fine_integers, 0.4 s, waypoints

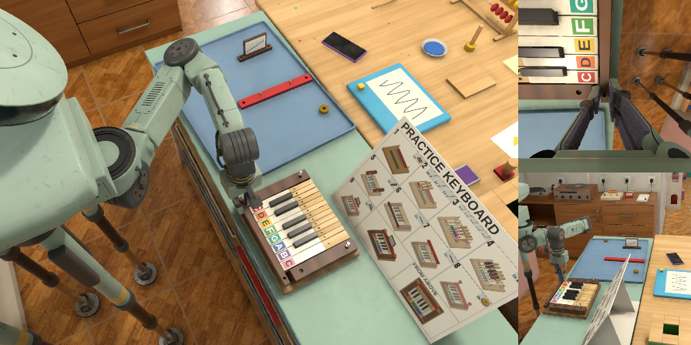R 473 -106 69, 0 1 -100, -100 -1 0, 13. Base. Camera 293 -545 1012, 23 45 -86, 89 -46 0
47262,-10599,6862,-22249,22121,106,1325,0,0,0

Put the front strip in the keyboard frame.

47261,-10609,5892,-22253,22127,85,35,-12,-3,0
